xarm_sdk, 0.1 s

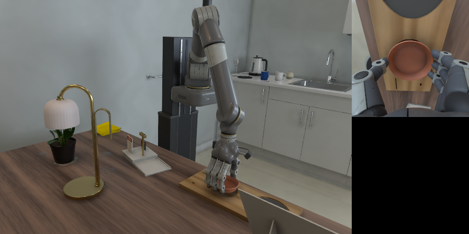R 496 -255 62, 1 0 -100, 13 -99 0, 110, tips 0 -68 176, 30 58 178, 0 65 177, -30 59 178. Base. Camera 1103 -1027 616, -73 61 -29, 64 77 3
arm.set_servo_cartesian([496.3, -254.7, 61.9, 179.8, -0.3, 7.3])
arm.set_gripper_position(615)
arm.move_thumb(0.0, -68.1, 176.3)
arm.move_index(30.3, 58.1, 178.0)
arm.move_middle(0.0, 65.3, 177.4)
arm.move_ring(-30.3, 58.9, 178.1)
base.move(0.0, 0.0, 0.0)

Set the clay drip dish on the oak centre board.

arm.set_servo_cartesian([499.7, -252.6, 49.8, 179.8, -0.3, 7.3])
arm.set_gripper_position(532)
arm.move_thumb(0.0, -52.4, 176.6)
arm.move_index(30.3, 54.0, 177.9)
arm.move_middle(0.0, 51.4, 177.8)
arm.move_ring(-30.3, 52.2, 178.5)
